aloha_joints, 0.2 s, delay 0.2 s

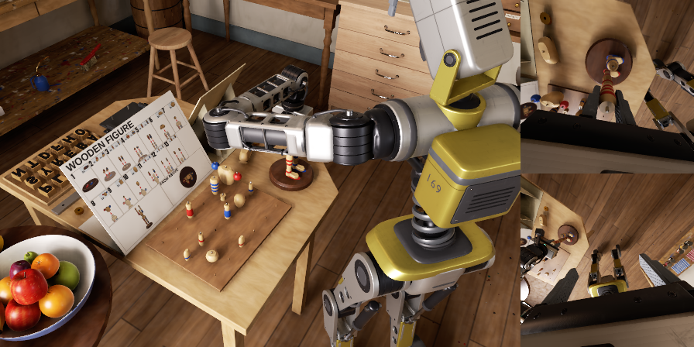R joints 151 18 -121 80 -34 98 -131, 392 -94 546, 0 0 -100, 0 -100 0, 110. L joints 70 52 -79 110 -103 90 10, 411 210 171, 0 -1 -100, -74 -68 0, 25. Torso joints 456. Base. Camera -551 577 983, 70 -20 -68, -27 -96 0
[1.216, 0.899, -1.371, 1.921, -1.801, 1.564, 0.173, 0.23, 2.641, 0.318, -2.112, 1.388, -0.592, 1.711, -2.291, 1.00, 0.456, 0.000, 0.000, 0.000]

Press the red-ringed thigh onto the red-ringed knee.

[1.193, 0.892, -1.385, 1.901, -1.822, 1.539, 0.164, 0.00, 2.635, 0.312, -2.112, 1.377, -0.593, 1.714, -2.295, 1.00, 0.456, 0.000, 0.000, 0.000]
